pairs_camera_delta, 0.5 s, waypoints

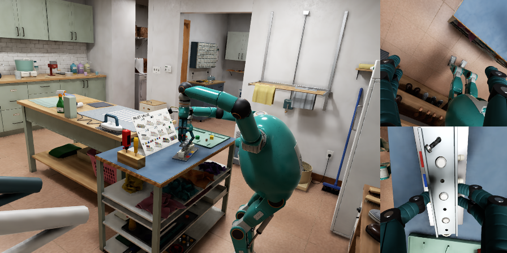R -30 114 1908, -7 95 30, -94 -17 31, 36, tips 0 -27 145, 12 26 146, -12 27 146. L -40 35 1375, -7 95 30, 3 -30 95, 126, tips 0 75 145, 12 -74 147, -12 -74 147. Base. Camera 1597, 7 -95 -29

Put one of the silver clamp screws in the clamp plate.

R: position x=+15 y=-45 z=+19 rotation rx=+0.1 ry=-0.5 rz=-0.1 grip=-14 thumb thumb_x=+0 thumb_y=+20 thumb_z=-7 index index_x=+0 index_y=-16 index_z=-5 middle middle_x=+0 middle_y=-16 middle_z=-5 | base forward=+0 left=+0 turn_left=+0.0
